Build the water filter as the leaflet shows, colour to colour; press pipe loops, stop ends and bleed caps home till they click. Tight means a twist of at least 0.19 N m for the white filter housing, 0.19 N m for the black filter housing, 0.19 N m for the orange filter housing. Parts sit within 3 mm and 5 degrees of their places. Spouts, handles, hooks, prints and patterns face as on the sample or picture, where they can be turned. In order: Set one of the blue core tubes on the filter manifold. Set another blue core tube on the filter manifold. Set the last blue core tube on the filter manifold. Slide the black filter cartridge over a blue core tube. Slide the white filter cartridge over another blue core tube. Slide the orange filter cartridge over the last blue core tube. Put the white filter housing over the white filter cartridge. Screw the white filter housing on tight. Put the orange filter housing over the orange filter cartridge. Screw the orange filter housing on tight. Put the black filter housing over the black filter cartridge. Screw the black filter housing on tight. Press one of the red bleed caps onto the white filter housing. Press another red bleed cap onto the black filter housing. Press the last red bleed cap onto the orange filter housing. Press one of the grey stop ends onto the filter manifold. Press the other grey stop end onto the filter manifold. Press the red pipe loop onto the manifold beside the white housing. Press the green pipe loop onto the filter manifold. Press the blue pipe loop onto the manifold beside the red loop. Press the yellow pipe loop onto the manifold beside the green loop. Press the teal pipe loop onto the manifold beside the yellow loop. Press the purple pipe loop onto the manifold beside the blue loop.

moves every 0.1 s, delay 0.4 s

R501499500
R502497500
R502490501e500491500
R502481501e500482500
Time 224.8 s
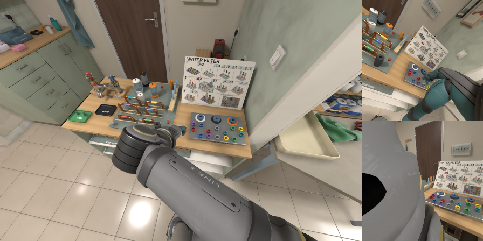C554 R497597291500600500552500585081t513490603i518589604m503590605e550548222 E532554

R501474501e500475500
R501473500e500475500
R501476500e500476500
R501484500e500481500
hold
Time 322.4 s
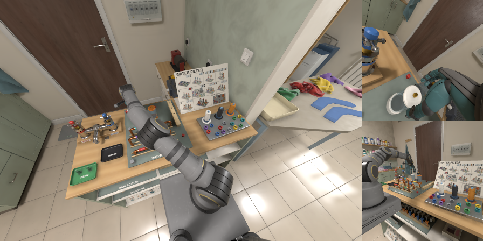C551 R419643387500600500443500582064t512501604i518578606m503578605e481589302 E481551

R501509500e497505499
R501506500e498503499
Re499502501
R501500501
hold
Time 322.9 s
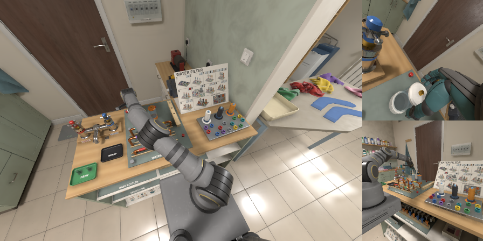C551 R419648387500600500443500582064t512501604i518578606m503578605e480590302 E481551

hold
Rt500503500i500499500m500497500
Rt500505500i500497500m500495500
Rm500495500
Rt500505500i500496500m500495500
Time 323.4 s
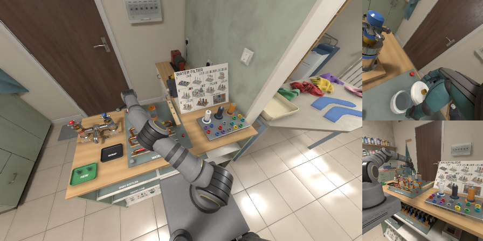C551 R419649387500600500443500582064t512501604i518578606m503578605e480591302 E481551

Rt500505500i500496500m500495500
Rm500495500
Rt500504500i500496500m500495500
Rt500504500i500496500m500495500
Rt500499500i500496500m500495500
Rt500499500i500496500m500500499
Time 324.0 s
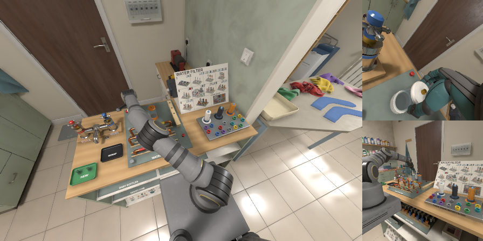C551 R419649387500600500443500582052t512507604i518573606m503570605e480591302 E481551

Ri500496500m500501500
Ri500495500
Rt500502500i500499500m500499500
Rt501508499i499496499m500497499
Rt501515499i499493499m500495499
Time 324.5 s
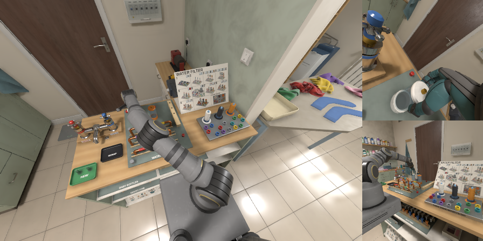C551 R419649387500600500443500582047t512508604i518567606m503567605e480591302 E481551

Rt501518498i499489498m500495499
hold
Rt501517498i500487498m500493499
hold
Ri500488498
hold
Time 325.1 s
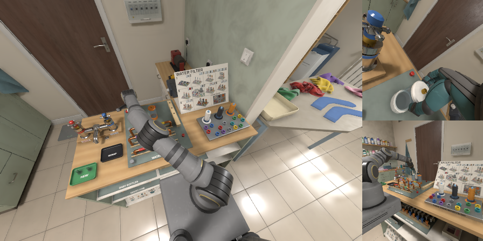C551 R419649387500600500443500582043t513510604i517566605m503566605e480591302 E481551

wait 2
R501498500
R502495500
R503485499499498500500
R507474497500495500500
R518464489500491500500
R530459480500487500500
R541462473499485500500
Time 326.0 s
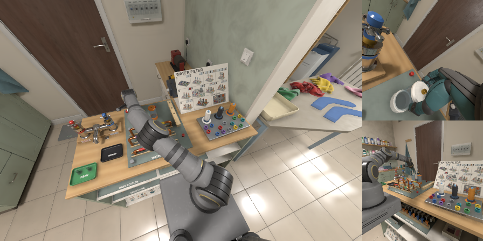C551 R419648386500600500443500582043t513510605i518566605m503565605e480591302 E481551

R547468469499484500500e535446476
R551474468500483500500t500518497e540452477
R554478469500483500500e544458479
R556481471499483500500
R558483474499484499500
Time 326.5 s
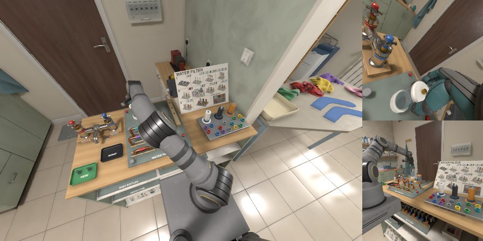C551 R430633379500600500430500571043t513510605i518566605m503565605e487574297 E481551

R560485477499484499500
R562486480499484499500
R563487485499483500500
R564488489500483500500
R565490495500484499500
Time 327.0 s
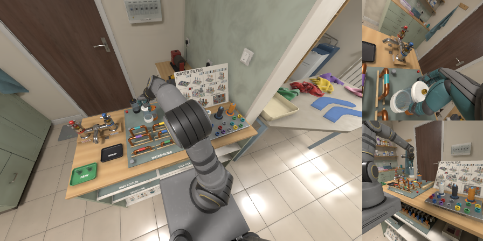C551 R455624366500600500414500551043t512510604i518566605m503565605e507555287 E481551

R565491499499484499500
R565492504499484499500
R565493509499484500500
R565495514500484500500
R564496518500483499500e490515539
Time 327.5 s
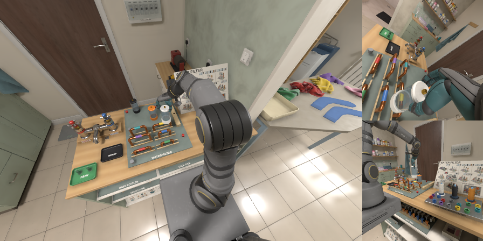C551 R486618361500600500403500524043t512510604i518566605m503565605e524550283 E481551

R563497521500483499500e493520547
R561498524499484499500
R559499527499484500500
R558501529500484500500
R553503529500485500500
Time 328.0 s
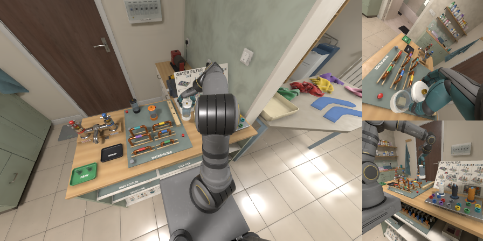C551 R516616367500600500400500498043t512510604i518566605m503565605e522555296 E481551

R547505527500487500500e541541539
R537507522500489500500e541537528
R527507516501492500500e535530518
R515504509e520518509
R506501504501498499500e509508503
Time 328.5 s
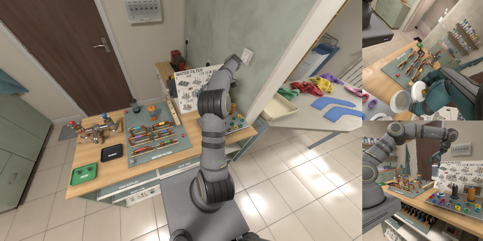C551 R541617379500600499404499474043t512510604i518566605m503565605e532571319 E481551

hold
hold
hold
hold
R499500500
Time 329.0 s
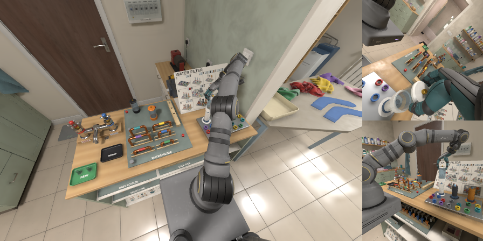C551 R548619384500600500406500466043t512510604i518566605m503565605e542580324 E481551

R498500500
hold
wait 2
R499503499
R498507499
R498509499
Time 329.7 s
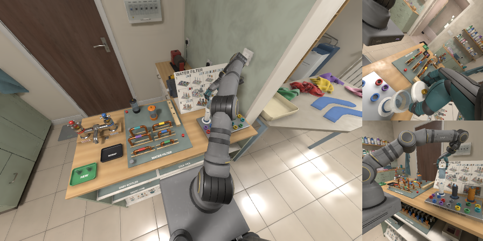C551 R547619384500600500406500466043t512510604i518566605m503565605e541579324 E481551

R499510500t502518497
R500512500
R500514500
R500517500
R500519500
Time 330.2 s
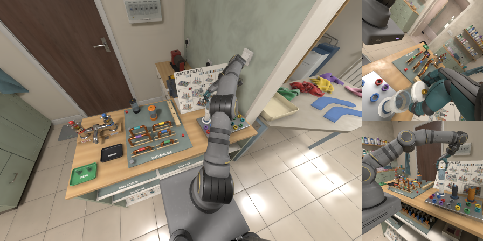C551 R547622384500600500406500466043t512510604i518566605m503565605e540578324 E481551

R500522500
R499524500
R499525500
R500524500
R501520500
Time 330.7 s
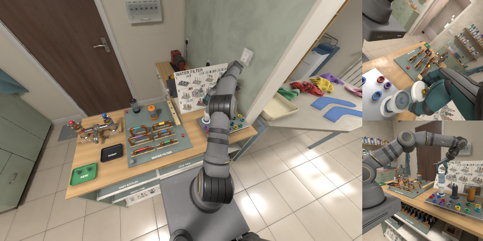C551 R547630384500600500406500466043t513510604i518566605m503565605e539579324 E481551

R500516500
R500512500
R500509500
R501506500
R501505500
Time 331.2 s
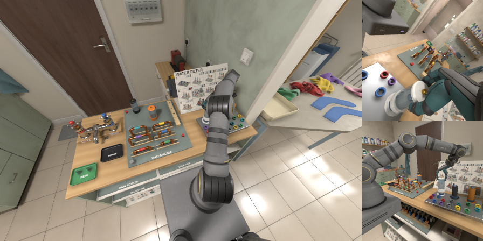C551 R547640384500600500406500466043t513510604i518566605m503565605e539581325 E481551

R501504499
hold
hold
R500501500
hold
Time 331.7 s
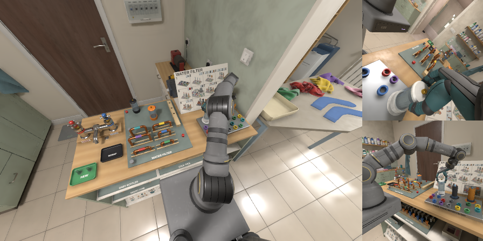C551 R547644384500600500406500466043t513510604i518566605m503565605e539582326 E481551

hold
R500501500500514500500t501521497i499487498m501493498e495491496
R500501500500530500500i499486498
R500501500500547500500t501522496
R500501500500557500500
R501501500500562500500e481462468
R500501500500564500500
R500501500500564500500
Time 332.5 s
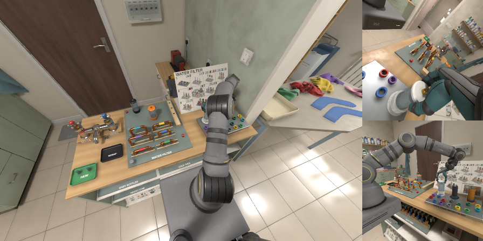C551 R547644383500600500402500481043t512510604i518566605m503565605e537578324 E481551

R500501500500564500500
R500501499500564500500
R500502499499564500500e476485470
R500503499499562500500
R500504499499560500500t504520497i499485497m500490498e440513494
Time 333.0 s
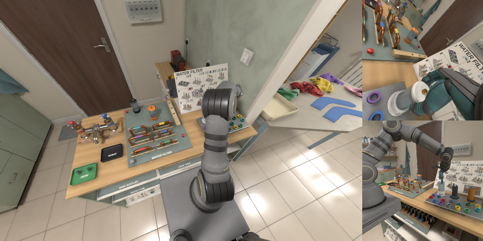C551 R547644384500600500428500569043t511510604i518565605m504566605e530562310 E481551

R500503500500558499500
R499501501500558498500
R498500502499559498500
R498500502499562499500
R499501501499564499500
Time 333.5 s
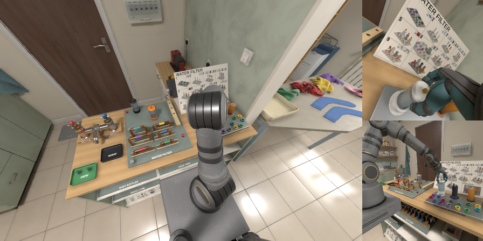C551 R547645383498600499520501598043t511512604i518567606m504567605e516556298 E481551

R499501501499565499500
R499501501499565499500
R499501501498564500500e531533543
R499501501498564500500
R499502501498564500500
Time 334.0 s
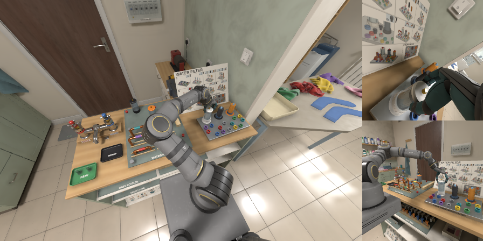C551 R547644384499600501592501540043t512511604i518566605m503566605e483588305 E481551

R500502500498558500500
R500501500498548501500e557496526
R500501500499536501500e547490517
R500502500499528501500e543484510
R499501501499519501500e534485504
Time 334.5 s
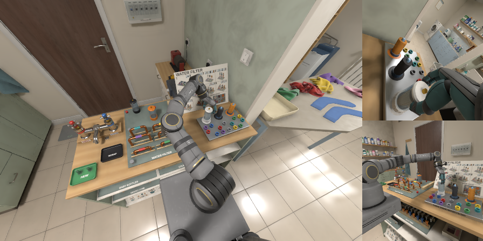C551 R547645384501600501575500434042t511512604i518567605m503567605e501603327 E481551

hold
hold
R499500501500500500500
hold
hold
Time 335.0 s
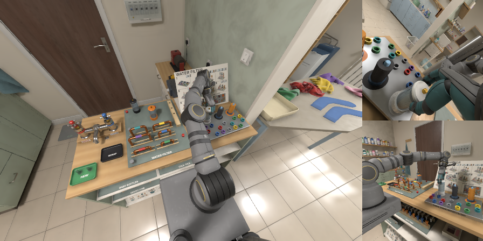C551 R547644384500600500535500406042t512512604i518567605m503567605e518597332 E481551

R500500501500500500500
hold
hold
hold
hold
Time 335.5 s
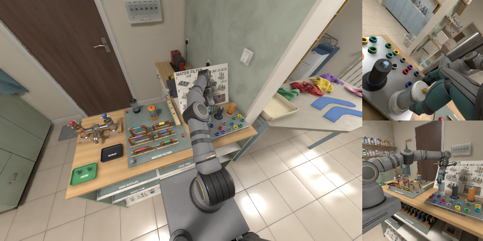C551 R548644384501600501533500406042t512512604i518567605m503567605e518597331 E481551

R500500501499498501500t502511499i499491499m501494499
R499501501t500501500i500499500m500499500
R499501501499497501500t500499500i500501500m500501500
R499501501499495500500t500499500i500501500m500501500
R499501501499487500500t500498500i500501500m500502500
R500501501500476500500t500497500i500502500m500502500
R500500500500462500500t500492500i500507500m500508500
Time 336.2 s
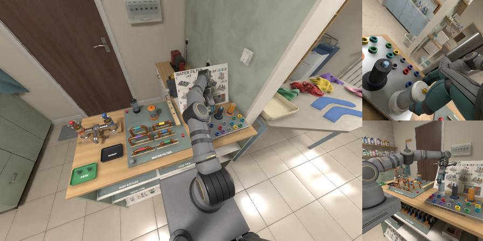C551 R548644384500600501534501406045t512511605i518568605m503568605e518597331 E481551

R500499500500451500500t500494500i500507500m500508500
R499499499500442500500t501496500m501507500
R499499499500438499500i500501500m501501500
R500499498500436499500i500499500
R500500499500435499500m500498500
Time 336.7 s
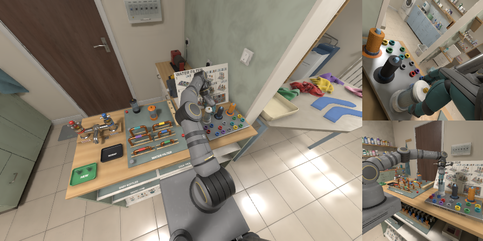C551 R547645384500600501564501424055t512505605i518574605m503574605e510593328 E481551

R500500499500435499500
R500500499500435499500
R500501499500436500500
R500502499500438500500
R500500500501446500500
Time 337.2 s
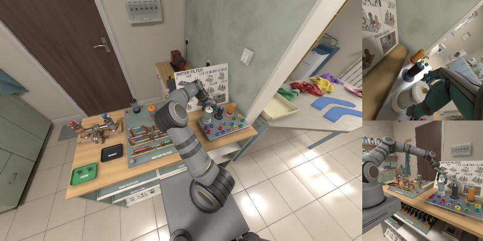C551 R547645384499600500599501512060t513503605i518576605m504576605e496576310 E481551

R501498501501455500500e559479488
R501497501501462500500
R502498501500464500500e546494495
R502498501500464500500
R501498501500463501500
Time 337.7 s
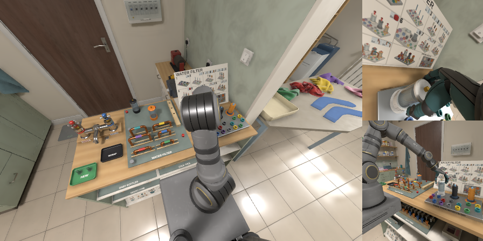C551 R546646383500600499547501588060t513503605i518576605m504576605e515556297 E481551

R501498502501461501500
R501499502500453502500
R501499502500444502500
R501500502500437502500
R501500501500435501500
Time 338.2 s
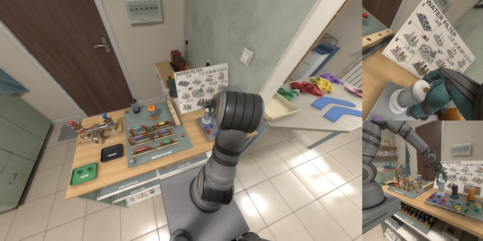C551 R547645383501600499485501599060t513503605i518576605m504576605e538554295 E481551

R502500500500435501500
R502500500500436500500
R501501500500436500500
R500501501499437500500
R500501501499441500500
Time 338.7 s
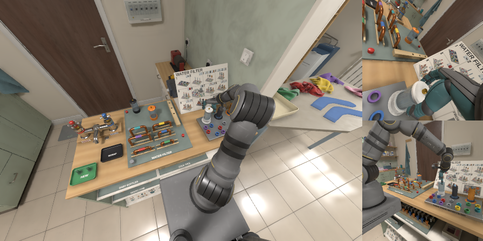C551 R547644383500600500410500544060t513503605i518576605m504576605e552564307 E481551

R500500501499447500500
R500499500500456500500
R500499500500465500500
R500499500500479500500
hold
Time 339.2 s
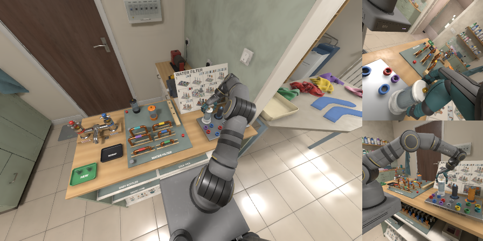C551 R548645384500600500409500458060t513503605i518576605m504576605e554581321 E481551

hold
hold
Rt500505500i500495500m500495500
hold
R500500500500501500500m500495500
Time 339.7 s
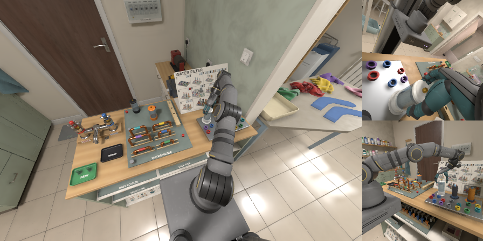C551 R548645384500600500433500425060t513503605i518576605m504576605e549593329 E481551

R500500500500502500500t500504500i500495500m500495500
R500499500500503500500t500504500i500495500m500495500
R500499500500504500500t500504500i500495500m500495500
R500500500500512500500t500504500i500501500m499500500
R500500500500523500500t499500500i500499500m500499500
R500499500500538500500t500507499i499495499m500497499
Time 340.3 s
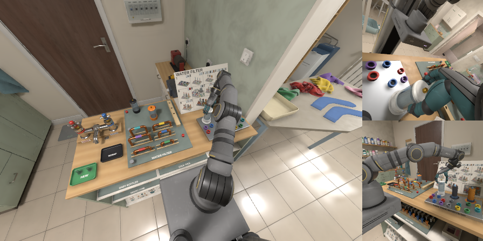C551 R548645384500600500432500427048t513508605i518570605m504569605e549592329 E481551

R500499500500549500500t501515498i499488499m500493499
R500499499500558500500t502520496i499485498m500492498
R500499499500562500500
R500499500500564500500t502521496i499485498m500491498
R499499500500564500500
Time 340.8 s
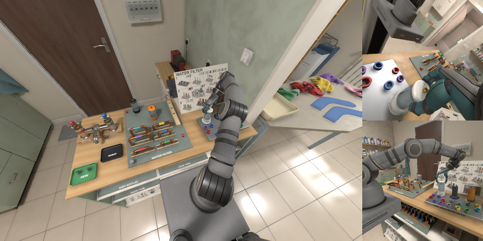C551 R547645383500600500415500447045t512511605i518569605m503569605e553586325 E481551

R499499500500564500500
R500500500500564500500
R500500500500564500500
R500500499500562499500
R500500499500554499500
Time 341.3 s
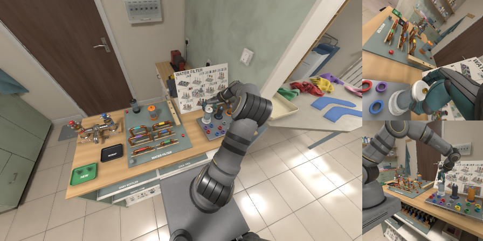C551 R547645383500600499413500549042t513512604i518567605m503567605e551562304 E481551

R500500500500544499500
R500500500500537500500
R499501500500535500500
R499501500500535499500e455504505
R499501500499535499500
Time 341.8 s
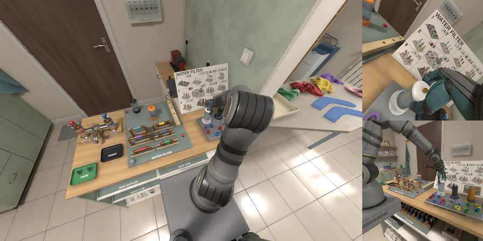C551 R547645383500600499490501599042t513513604i518568606m503567605e538553294 E481551

R500500500499536499500e451513509
R500500500499544498500
R500500501499554498500
R500499501499561498500
R500499501499564498500
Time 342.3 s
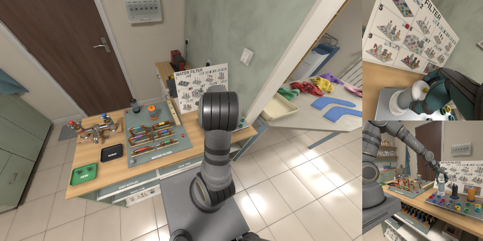C551 R547645383498600500545501589042t513513604i518568606m503567605e519555296 E481551

R500500501499564499500
R500500501499564499500t500520496
R500500501499564500500
R500500501499563500500
R500500501500559500500
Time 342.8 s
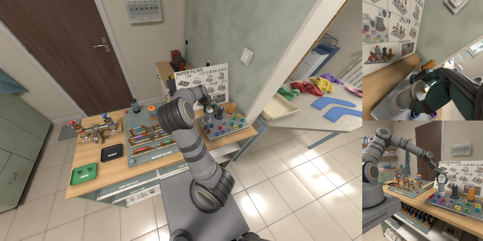C551 R547645384499600501598500521042t514512604i518567606m503567605e497574308 E481551

R500500500500554500500
R500500500500545501500
R500499500499537501500
R500499500500523501500
R500499500500511500500
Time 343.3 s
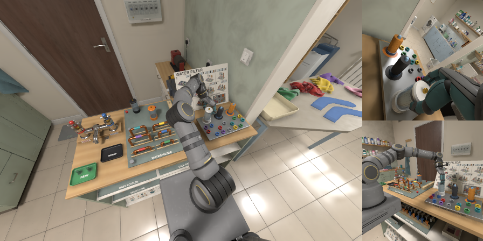C551 R547645384501600501571500430042t512513604i518567606m503567605e508592326 E481551

hold
hold
Rt501517497i499487498m501493499
R500499501500499501500t500507499i500495499m500497499
R500499501500498501500t500499500i500501500m500501500
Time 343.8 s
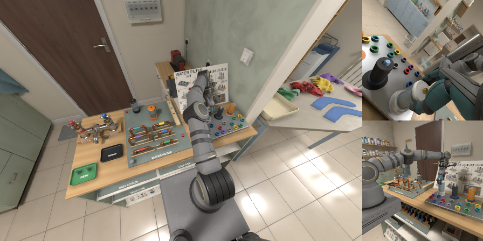C551 R547645384501600500535500406042t512512604i518567606m503567605e518597331 E481551

R500500500500496500500i500501500
R500500500500487500500t500498500i500501500m500501500
R500500500500476500500t500498500i500501500m500502500
R499499500500462500500t500495500i500504500m500505500
R499499500501452500500t500491500i500507500m500508500
R499499499500443499500t500493500i500505500m501505500
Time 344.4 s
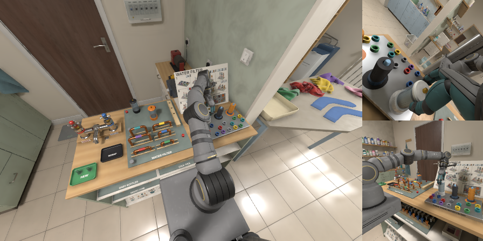C551 R547645384500600500538500408046t513511604i518570606m503569605e517596331 E481551

R500499499500438499500t500496500
R500499499500436499500
R500499499500435500500
R500500499500435500500
R500500499500435500500
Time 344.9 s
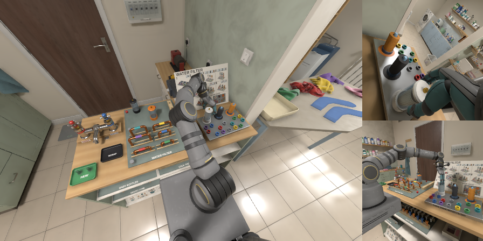C551 R547645384500600500588500453060t513503604i518576606m503576605e500583318 E481551

R500501499501436500500
R500501499501438500500
R500500500501447500500
R500498501501457500500
R501497501501464500500e549489492
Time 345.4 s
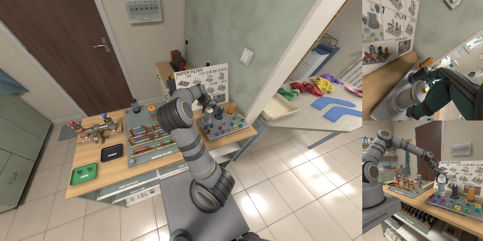C551 R547645384499600499586501551061t513502604i518576606m504576605e505562300 E481551

R502498501500467500500
R502498501500468501500
R501498502500468501500
R501498502500468501500
R500499502500466501500e528506504
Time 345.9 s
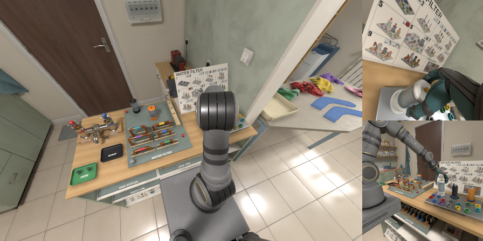C551 R547646383500600500527500596061t513502604i518576606m504576605e529553295 E481551

R501499501500456502500
R500500501500445502500
R502499501501438501500
R501500501501435501500
R502500501500435500500
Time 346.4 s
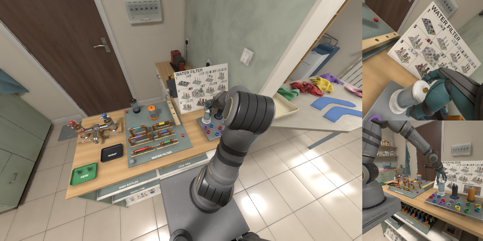C551 R547646383501600499475501597061t513502604i518576606m504576605e545555296 E481551

R501501501499436500500
R501501500499436500500
R501501500499437500500
R500500500500442500500
R500500500500449500500
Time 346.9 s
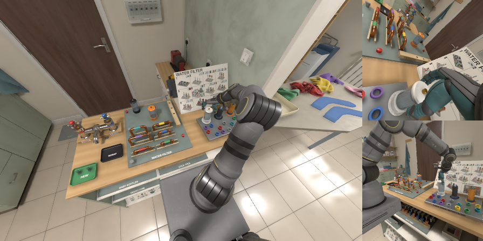C551 R547645384500600500405500532061t513502604i518576606m504576605e558569310 E481551

R499499500500457500500
R499499500499467500500
R499499501500481499500
R500499500500492499500
R500499500
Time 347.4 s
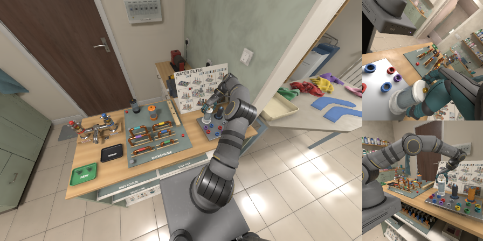C551 R548646383500600500417500444061t513502604i518576606m504576605e554589326 E481551

hold
hold
Rt500504500i500498500m500497500
R500500500500501500500t500505500i500496500m500495500
R500500500500502500500t500505500
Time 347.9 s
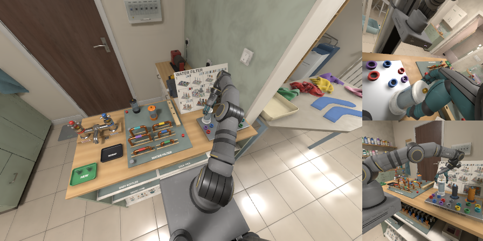C551 R548645384500600500433500426061t513502604i518576606m504576605e551593328 E481551

R500500500500502500500t500505500i500496500m500495500
R500499500500502500500t500505500i500496500m500495500
R500499500500504500500i500496500m500495500
R500499500500513500500t500504500i500495500m500499500
R500500500500524500500t500504500i500501500
R501500500500538500500i500498500m500498500
